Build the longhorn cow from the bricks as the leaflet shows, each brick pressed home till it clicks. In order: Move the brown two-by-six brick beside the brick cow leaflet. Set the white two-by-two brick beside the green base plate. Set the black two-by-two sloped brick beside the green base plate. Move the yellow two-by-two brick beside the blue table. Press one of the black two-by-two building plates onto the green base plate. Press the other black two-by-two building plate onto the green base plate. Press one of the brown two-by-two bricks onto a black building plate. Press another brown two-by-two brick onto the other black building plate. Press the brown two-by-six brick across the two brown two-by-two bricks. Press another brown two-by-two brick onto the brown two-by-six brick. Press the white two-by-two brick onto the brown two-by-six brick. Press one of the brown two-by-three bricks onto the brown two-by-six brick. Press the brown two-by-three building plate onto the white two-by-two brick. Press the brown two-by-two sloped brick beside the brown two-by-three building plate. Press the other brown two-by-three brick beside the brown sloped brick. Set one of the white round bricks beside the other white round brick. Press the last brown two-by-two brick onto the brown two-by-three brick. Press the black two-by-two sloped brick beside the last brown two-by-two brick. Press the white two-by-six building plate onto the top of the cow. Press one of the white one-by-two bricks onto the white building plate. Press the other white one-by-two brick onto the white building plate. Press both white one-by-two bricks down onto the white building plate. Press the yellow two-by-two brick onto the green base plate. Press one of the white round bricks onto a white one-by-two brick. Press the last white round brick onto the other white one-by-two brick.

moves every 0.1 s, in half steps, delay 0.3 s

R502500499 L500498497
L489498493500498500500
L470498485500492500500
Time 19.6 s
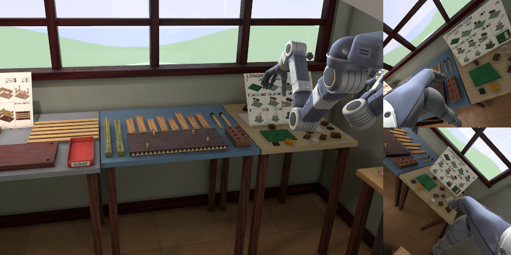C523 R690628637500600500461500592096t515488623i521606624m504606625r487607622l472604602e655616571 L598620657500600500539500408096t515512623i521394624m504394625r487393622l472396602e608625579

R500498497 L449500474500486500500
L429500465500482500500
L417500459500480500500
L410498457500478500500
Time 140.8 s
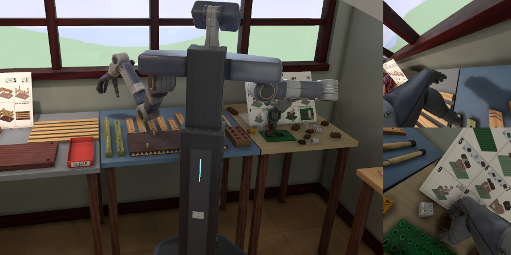C523 R615693727500600500477500597019t515523625i515571625m506544575r490540567l479539560e646612633 L391656736500600500578500437096t515512623i521394624m504394625r487393622l472396602e448660683

R499500498t502519494i503481494m500500497r500500497l501500497
Rt502524493i503478493m500500497r500500497
Rt502522493m500500497r500500497l501501497
Rt502523493i503478493m500500497r500500497
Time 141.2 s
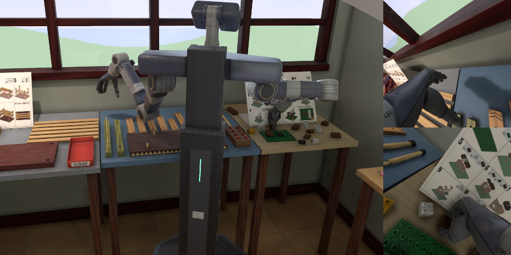C523 R615693727500600500477500597014t515526624i516568625m506544573r490540565l479539558e646612633 L391656736500600500578500437096t515512623i521394624m504394625r487393622l472396602e448660683

Rm500500497r500500497l500500498
Rm500500497r500500497l500500498
hold
Rm500500497r500501497l500501498
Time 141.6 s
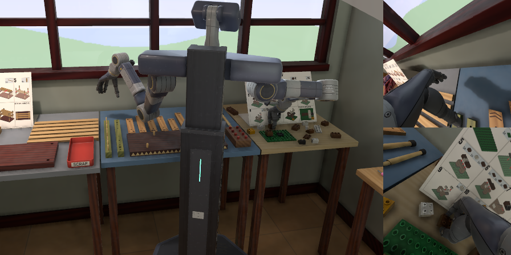C523 R615693727500600500477500597014t515527624i515567625m506544569r490540561l479540555e646612633 L391656736500600500578500437096t515512623i521394624m504394625r487393622l472396602e448660683

R500490497e499490506
R500474497m500500497l500501498e502482499
R502470486r499501499e503484488
R506478469500502500500e506480472
R510484449m500501498r500501499l500501499
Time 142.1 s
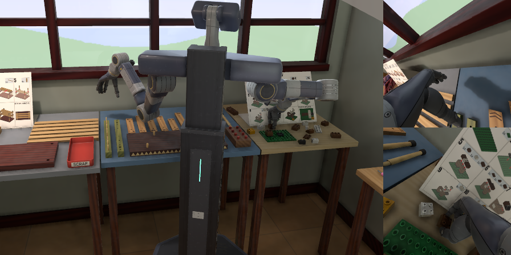C523 R615691727500600500477500597014t515527624i515567625m506544565r490541558l479541553e646610633 L391656736500600500578500437096t515512623i521394624m504394625r487393622l472396602e448661683

R515484429500504500500
R519482421
R518484422500504500500r499501499e500474423
R513488433
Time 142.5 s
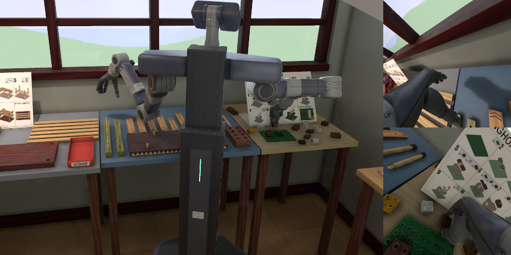C523 R617687719501600500479500598014t515527624i515567625m506544563r490542557l478542551e648606622 L391656736500600500578500437096t515512623i521394624m504394625r487393622l472396602e448660683

R510496451500502500500
R506504469
R502512486
R499514496
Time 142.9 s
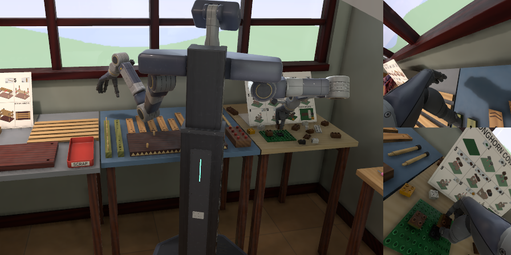C523 R620684703501600501481499598014t515527624i515567625m506545562r490543556l478542551e647602607 L391656736500600500578500437096t515512623i521394624m504394625r487393622l472396602e448660682

R500508497
R499504498
R499502498
hold
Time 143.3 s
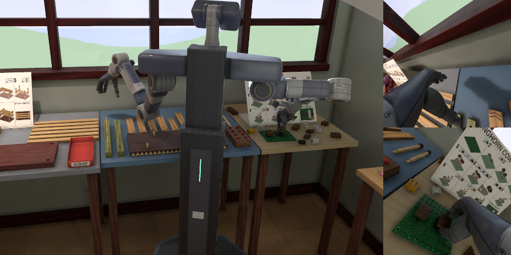C523 R621686700501600501482499598014t515527624i515567625m506545562r489543556l478542551e647604606 L391656736500600500578500437096t515512623i521394624m504394625r487393622l472396602e448660682

hold
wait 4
R500502500
R500506500
R499506498
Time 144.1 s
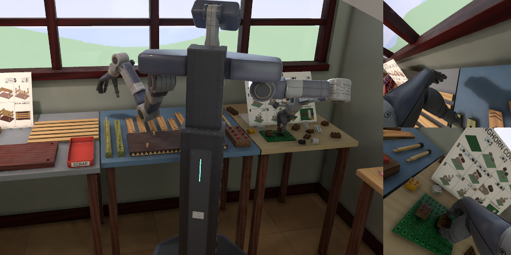C523 R621687700501600501482499598014t515527624i515567625m506545562r489543556l478542551e647604606 L391656736500600500578500437096t515512623i521394624m504394625r487393622l472396602e448660682

R499504498
R499504498
R500504497498500501500
R500504497
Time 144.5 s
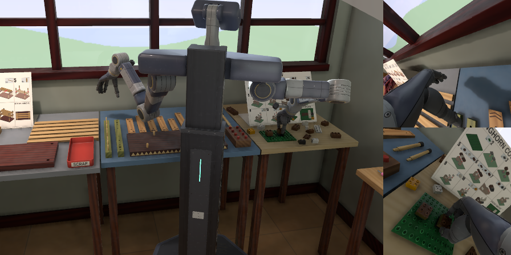C523 R621688701501600501482499598014t515527624i515567625m506545562r489543556l478542551e647605606 L391656736500600500578500437096t515512623i521394624m504394625r487393622l472396602e448660682

R499504498
R499506498
R499510498
R499514498
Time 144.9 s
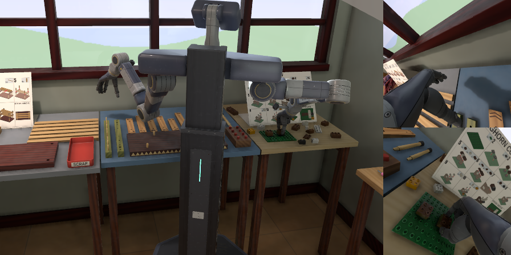C523 R621689700500600500482500598014t515526624i515567625m506545562r489543556l478542551e647606607 L391656736500600500578500437096t515512623i521394624m504394625r487393622l472396602e448660682

R499518498
hold
R500514497
hold
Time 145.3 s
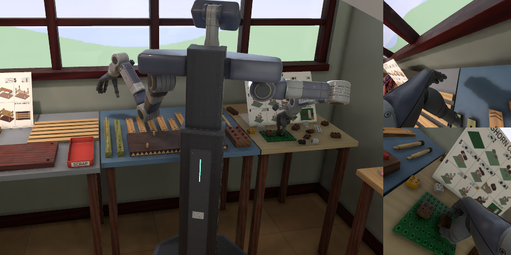C523 R621690701500600500482500598015t515526624i515566625m506545562r489543556l478542551e647607607 L391656736500600500578500437096t515512623i521394624m504394625r487393622l472396602e448660682

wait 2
R500506497e502496503
R500500497t502518495i503484495
R500500497t501506499i501494499
Rt500499500i500501500
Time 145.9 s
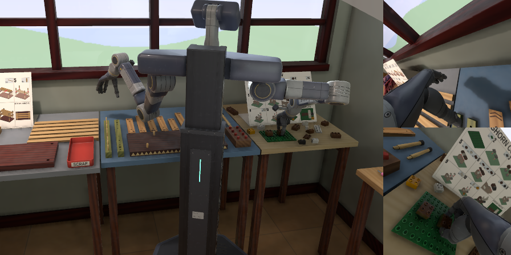C523 R621690701500600500482500598015t515526624i515566625m506545562r489543556l478542551e647606607 L391656736500600500578500437096t515512623i521394624m504394625r487393622l472396602e448660682

Rt499498500i499502500
Rt500497500i500503500
Rt500496500i500503500
Rt500496500i500505500m500499505r500500503l500498504
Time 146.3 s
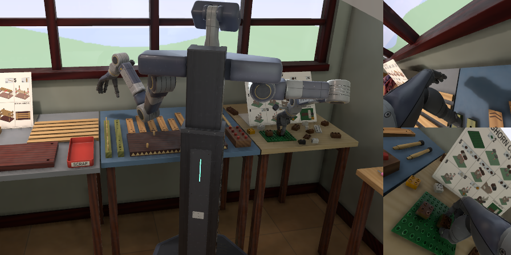C523 R621690701500600500482500598017t515524624i515568625m506545562r489543556l478542551e647606607 L391656736500600500578500437096t515512623i521394624m504394625r487393622l472396602e448660683

Rm500499506r500499504l500499503
Rm500500506r500498507l501498505
Rm500500506r500500504l500500503
R499496498m500500506r500501504l500500503
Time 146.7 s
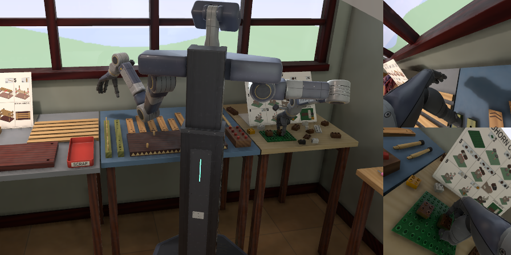C523 R621690700500600500482500598023t515520624i515573625m506544565r490542557l478541553e647606607 L391656736500600500578500437096t515512623i521394624m504394625r487393622l472396602e448660683

R499484498r500500502l500500502
R499468498r500500502
R499456498l501500501
R499452498r500499501l501500501e498468494
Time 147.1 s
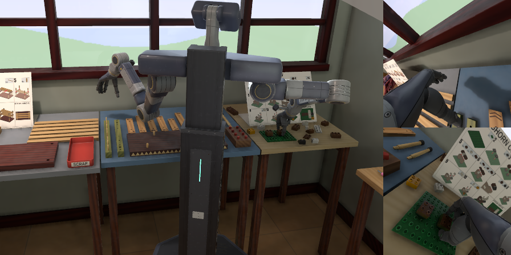C523 R621690700500600500482500598025t515519624i515574625m506544573r490542563l478540557e647605607 L391656736500600500578500437096t515512623i521394624m504394625r487393622l472396602e448660683

R500460500
R500472500r500499501l500499501
R499484498
hold
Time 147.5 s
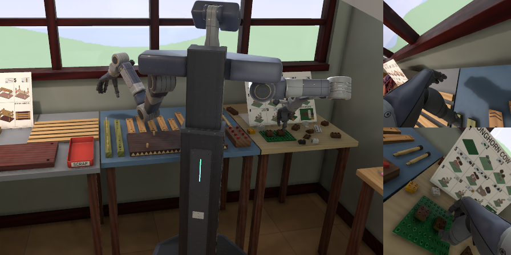C523 R621680700500600500482500598025t515519624i515575625m506544574r490541565l478540559e646599605 L391656736500600500578500437096t515512623i521394624m504394625r487393622l472396602e448660682

hold
Rl501500500
hold
hold
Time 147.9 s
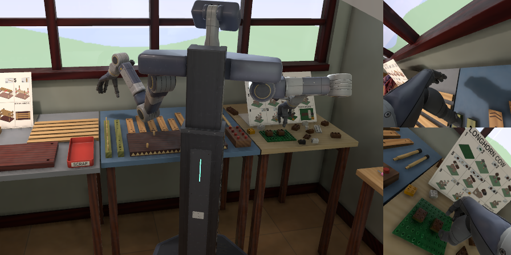C523 R621678700500600500482500598025t515519624i515575625m506544574r490540566l479539559e646598605 L391656736500600500578500437096t515512623i521394624m504394625r487393622l472396602e448660682

Rt500499500i500502501m500500501
Rt500492502i501509502m499501510
Rt500481502i504518502m498509532
Rt500474499i507524499m498536547
Rt501477497i506520497m500557538
Ri505513497m502545518
Rm502527502
Rm501512499
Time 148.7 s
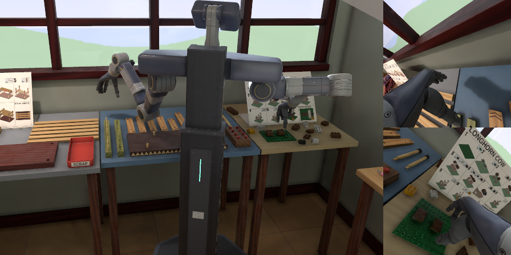C523 R621678700500600500482500598068t515497625i520597626m504564617r490540566l479539559e646598605 L391656736500600500578500437096t515512623i521394624m504394625r487393622l472396602e448660682

hold
Rm500504500
hold
hold
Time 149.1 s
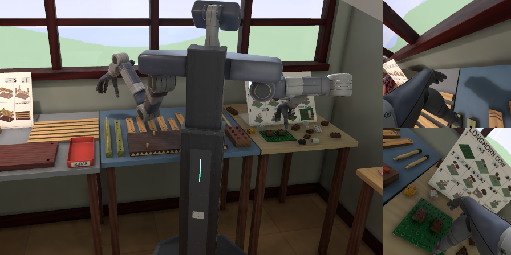C523 R621678701500600500482500598096t515488623i523606624m506604625r490540566l479539559e646598605 L391656736500600500578500437096t515512623i521394624m504394625r487393622l472396602e448660682

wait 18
R481498508501506502500t499502501i500498501m500498500
R458496518502512503500t499504501i500496501m500496500
R440496527501516504500i500496501m500496500
R426496533501522504500t500504501i500495501m500497500
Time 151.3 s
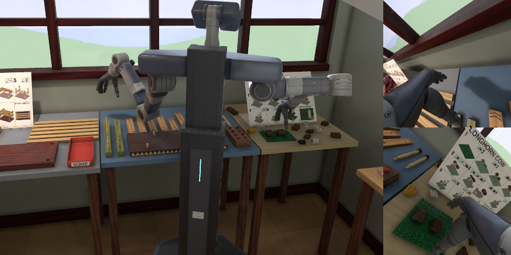C523 R619678701499600500483500599096t515488623i524606624m506606625r490540566l479539559e646598606 L392656736500600500578500437096t515512623i521394624m504394625r487393622l472396602e448660682

R419496536502524506500t500505502
R417494537502524506500t501514503i500494502m500494501r500500498l500500498e501550576
R419494536501526507500t500503500i500496500m500495500r500500501l500500501e494548586 Le498502501
R419494536501526507500m500496500r500500501l500500501e487548590
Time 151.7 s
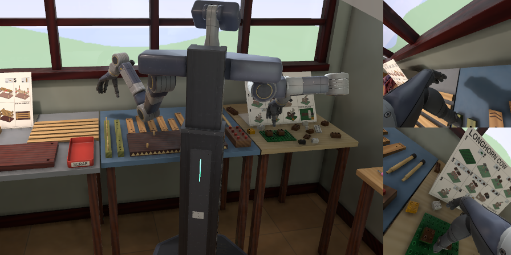C523 R604677709496600501498498600093t515493625i523600626m506602625r490540566l479539559e648603618 L391656736500600500578500437096t515512623i521394624m504394625r487393622l472396602e448660682

R419494536502524506500t500497498m500496499e474542600
R417496537502524506500t500501499i500498499m500495500e465536604
R419496536501524507500t500503500i500497500m500495500e455536602
R419494536501524507500t500505500i500496500m500495500e447532598
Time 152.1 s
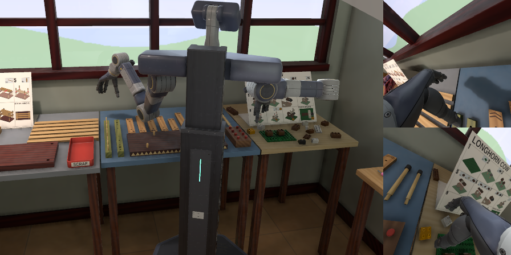C523 R585676717492600503517498599083t515497625i523596626m506596625r490540566l478539560e645613638 L391656736500600500578500437096t515512623i521394624m504394625r487393622l472396602e448661682

R421496539502526506500t500505500i500495500m500496500e439524597
R424498545502526506500m500495500e431518593
R431498557502526506500t500504500i500496500m500496500e426514584
R438500570505528506500t500504500i500495500m500495500
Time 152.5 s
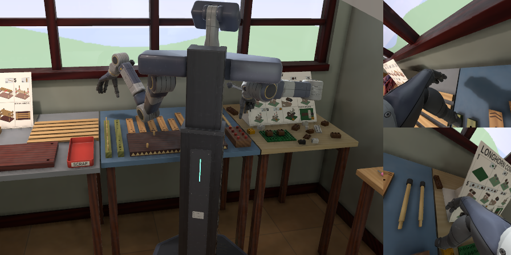C523 R567675726487599506536499593073t515503625i523591626m506590625r490540566l478539560e633620660 L391656736500600500578500437096t515512623i521394624m504394625r487393622l472396602e448661682

R453502583505530506500t500504500
R469504593505530506500t500504500i500496500m500496500e421508555
R480506600507530505500t500504500i500496500e425500547
R487504602508528504500t500504500i500495500m500496500e423500541
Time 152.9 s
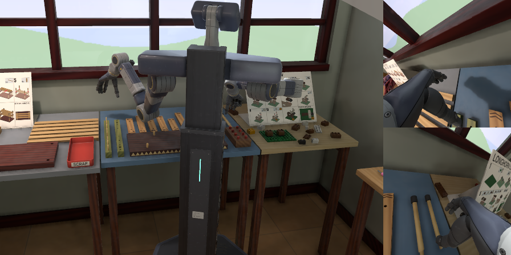C523 R553675742485598511555499583062t515507625i523585625m506584625r490540566l478539560e616623677 L391656736500600500578500437096t515512623i521394624m504394625r487393622l472396602e448661682

R492506603509528505500t500504500e419502536
R501508601508530507500t500504500i501497500m500496500e414498533
R521514591508532507500t500502500i500499500m500499500e420500525
R541520577509534505500t500509499i500495499m500495499r500500498l501500498
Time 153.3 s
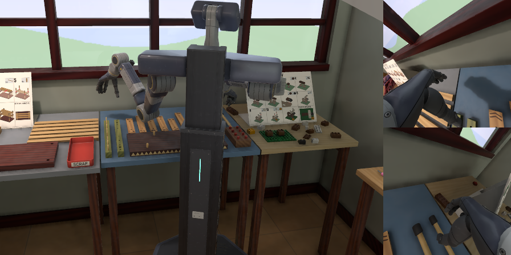C523 R549677766484597519573499569053t515512625i523580625m506580625r490540566l478539560e599623686 L391656736500600500578500437096t515512623i521394624m504394625r487393622l472396602e448660682

R560524550509532505500t500502500i500499500m500499500r501500500l501500500
R567524523508526504500t500506500i500496500m500496500r500500499l500500499
R556518509505518503500t500498500i500501500m500501500r500500501l500500501
R537510501504510502500i500501500
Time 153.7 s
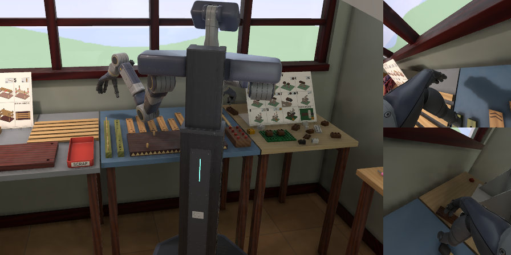C523 R557682783486595527588500548043t515518624i523576625m506576625r490540565l479539559e584624690 L391656736500600500578500437096t515512623i521394624m504394625r487393622l472396602e448661682

R519504498
R508502497502502499500
hold
R503498498
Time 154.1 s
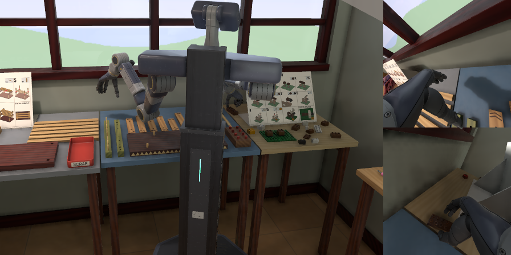C523 R565685784487594531592500540045t515517624i524577625m506577625r490540566l479539560e586626689 L391656736500600500578500437096t515512623i521394624m504394625r487393622l472396602e448660682

hold
hold
hold
hold
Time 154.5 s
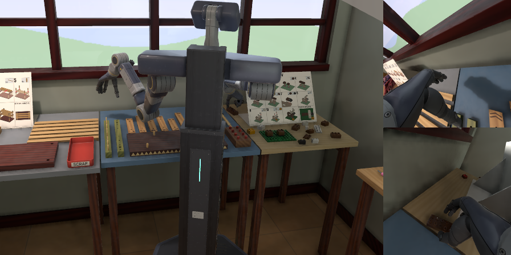C523 R565685784487594531592499539046t515516624i524577625m506577625r490540566l479539560e586626689 L391656736500600500578500437096t515512623i521394624m504394625r487393622l472396602e448660682

hold
R502498496
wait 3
R503512498500500503500
R505524496
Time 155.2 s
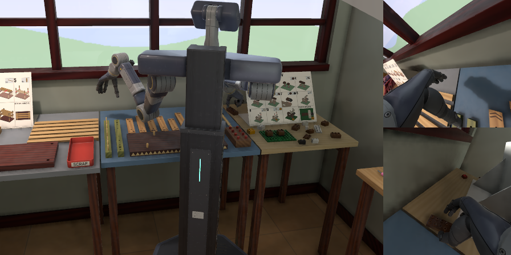C523 R566685784487594531592499539046t515516624i524577625m506577625r490540566l479539560e586626689 L391656736500600500578500437096t515512623i521394624m504394625r487393622l472396602e448660682

R505526496
R502522496
R502520496
R502516499
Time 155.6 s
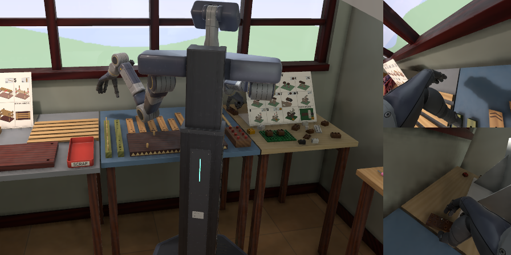C523 R566689784486594531592500539046t515516624i524577625m506577625r490540566l479539560e586628689 L391656736500600500578500437096t515512623i521394624m504394625r487393622l472396602e448660682

R500508497
hold
hold
Rt500504500i500496500m500497500
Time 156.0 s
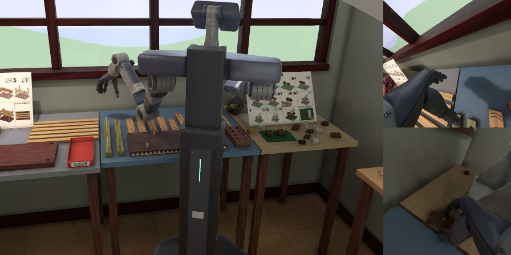C523 R566693784486594531592500540046t515516624i524577625m506577625r490540566l479539560e584630688 L391656736500600500578500437096t515512623i521394624m504394625r487393622l472396602e448660682

Rt500512500i500488500m500489500
Ri500488500
Rt500511500i500490500m500489500
Rt500506498i499497499m500499499r500500499l500500499
Rt502519494i499492497m500494497r500500497l500500497
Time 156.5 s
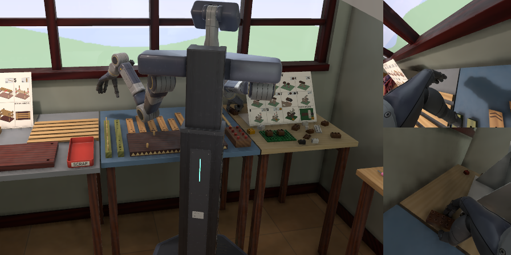C523 R566693784486594531592500539032t515523624i524570625m506571625r490540566l479539560e584630688 L391656736500600500578500437096t515512623i521394624m504394625r487393622l472396602e448660682

Rt503531488i498486495m499489495l501500497
Rt503527490r500500497
Rt502519494i498489497m500492497r500500497l501501497
hold
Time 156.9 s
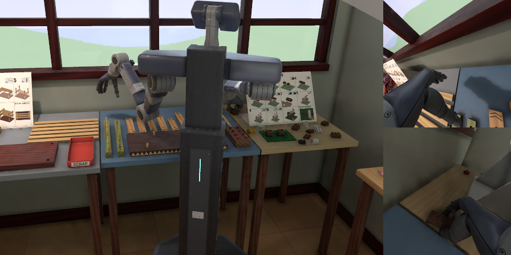C523 R566693784486594531592500539027t515527624i524568625m506568624r490540564l478539558e584630688 L391656736500600500578500437096t515512623i521394624m504394625r487393622l472396602e448660682

Rr500500497l500500498
Ri499489497r500500497l500500498
hold
R502496499t502521493i499488496m499491497r500501497l500501498
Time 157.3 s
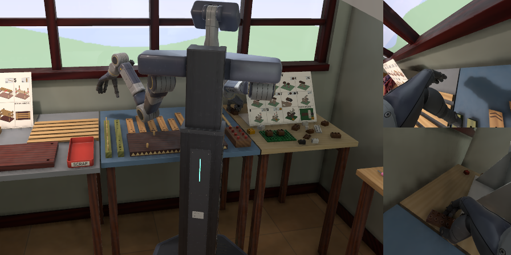C523 R566693784486594531592500539026t515527624i523568625m506568624r490540561l479540554e584630688 L391656736500600500578500437096t515512623i521394624m504394625r487393622l472396602e448660682

R502480496t502523492i499487496e504486505
R497464490m500490496
R489460473500496500500r499501499l500501499
R481462456500492500500
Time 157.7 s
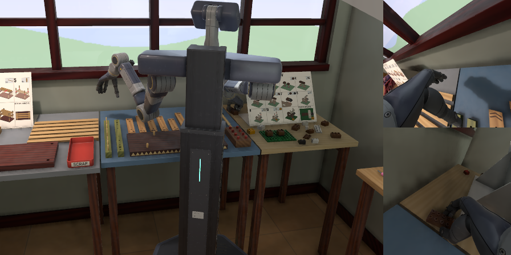C523 R566691784486594531592500539026t515527624i524568625m506568624r490541557l479541552e585629689 L391656736500600500578500437096t515512623i521394624m504394625r487393622l472396602e448660682

R472456438500488500500t502525492i498486496m499489496r500502499
R465448423500484500500t503528489i498484495m499487495e557486485
R461444416500482500500t504532487i497482494m499486494e554480485
R466446412498478501500t504533486m499485494
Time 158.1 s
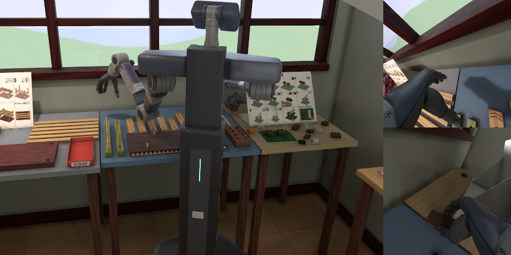C523 R561682775485594531590500545026t515527624i524568625m507568624r490542556l478542551e595627687 L391656736500600500578500437096t515512623i521394624m504394625r487393622l472396602e448660682

R485456407498472501500
R511466404500468500500i498481494e582494453
R543482410500462500500e601494431
R567498417498458501500e609500406
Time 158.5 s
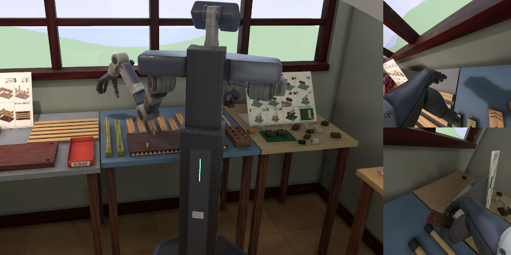C523 R555671756480594528581500559025t515528623i523568625m506568624r490543556l478542551e608624682 L391656736501600500578499437096t515512623i521394624m504394625r487393622l472396602e448661683

R580510424498456501500e607500384
R584512429500456500500e595498369
R585512430500458500500e579490361
R585514430500458500500e562476359
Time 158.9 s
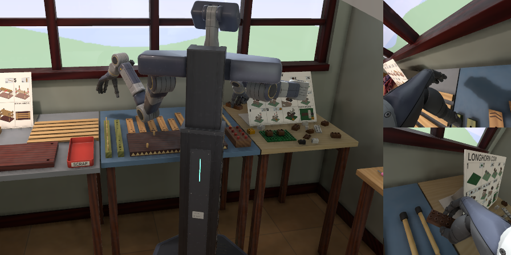C523 R567670737473594521559500581025t515528623i523568625m506568624r490543556l478542551e631623662 L391656736500600500578500437096t515512623i521394624m504394625r487393622l472396602e448661683

R586514432500458500500e546458364
R585514433500458500500e528442381
R575512440500462500500e516440404
R569510448500468500500e506452424
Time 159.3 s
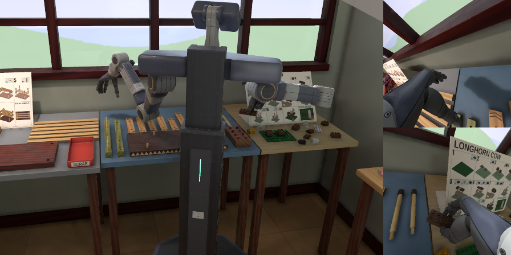C523 R586673722468594511530499595025t515528623i523568625m506568624r490543556l478542551e646618631 L391656736500600500578500437096t515512623i521394624m504394625r487393622l472396602e448660682

R564508452500470500500e499478434
R564508452500468500500t503527490i498484495m500487495e492530432
R560510450500468500500t502522493i499487496m500490497
R549510456502472499500
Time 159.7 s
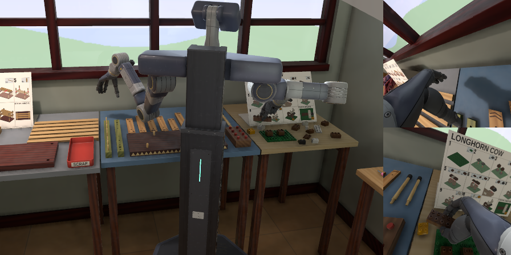C523 R602676709466594502505499600025t515528623i523568625m506568624r490543556l478542551e647608611 L391656736500600500578500437096t515512623i521394624m504394625r487393622l472396602e448660682

R537510466502478499500
R521516481500486500500
R508518491
R500514497
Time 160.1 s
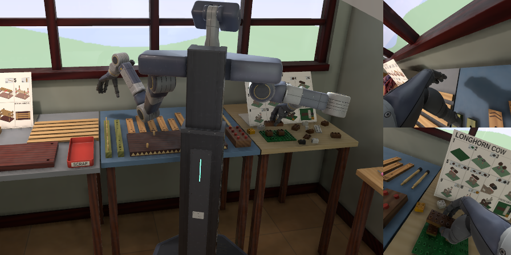C523 R613678700466594496485498599026t515527624i524568625m506568625r490543556l478542551e644619600 L392656736500600500578500437096t515512623i521394624m504394625r487393622l472396602e448660683

R499508498
hold
R500500497
hold
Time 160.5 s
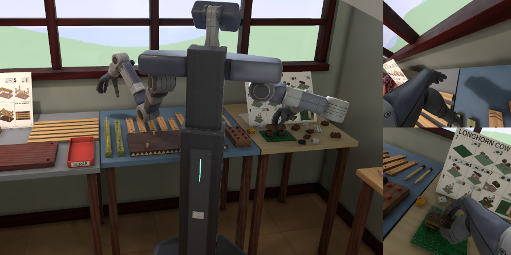C523 R614682699466594495482499598026t515527624i524568625m506568625r490543556l478542551e644622599 L391656736500600500578500437096t515512623i521394624m504394625r487393622l472396602e448660683

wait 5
R499500498
R497500500
hold
hold
hold
hold
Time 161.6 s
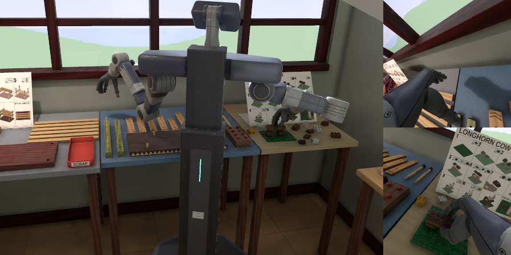C523 R614682699467594495482499598026t515527624i524568625m506568625r490543556l478542551e644622600 L391656736500600500578500437096t515512623i521394624m504394625r487393622l472396602e448660683

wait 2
R499502498500500497500
R497504500
R497504500499500498500
R500504500
R502504499
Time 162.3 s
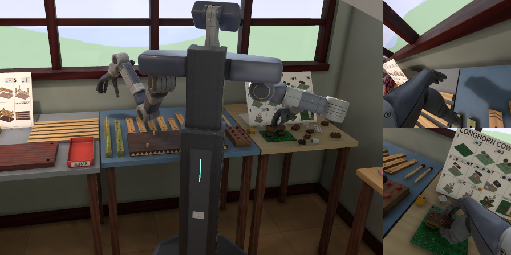C523 R614683699468595495482499598026t515527624i524568625m506568625r490543556l478542551e644622600 L391656736500600500578500437096t515512623i521394624m504394625r487393622l472396602e448660683

R500504497
R499504498t504523492m500490496
R499504498
R499506498e501500504
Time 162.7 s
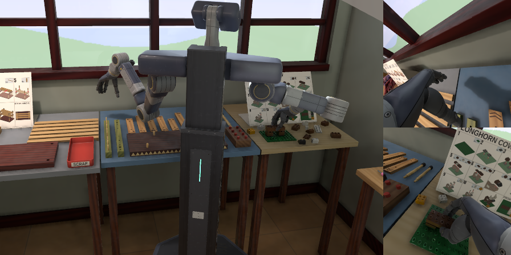C523 R614684699468595495482500598026t515527624i524568625m506568625r490543556l478542551e644622600 L391656736500600500578500437096t515512623i521394624m504394625r487393622l472396602e448660683

R500510497t503525492i498486496m499489496e501500504
R500516497t503529489i497485495m499488495e500506503
R500520497t504532487i497483494m499486494e500506503
Rt504534486i497482494e500506503
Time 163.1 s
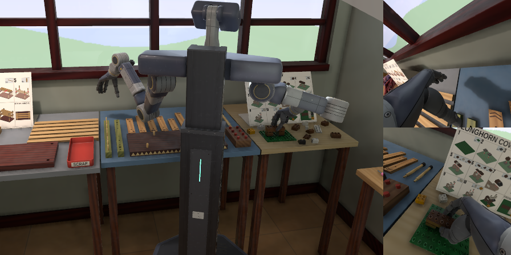C523 R614684699468595495482499598026t516527624i524567625m506568624r490543556l478542551e644622601 L391656736500600500578500437096t515512623i521394624m504394625r487393622l472396602e448660683

R500518497i498483495
hold
R500518497
hold
hold
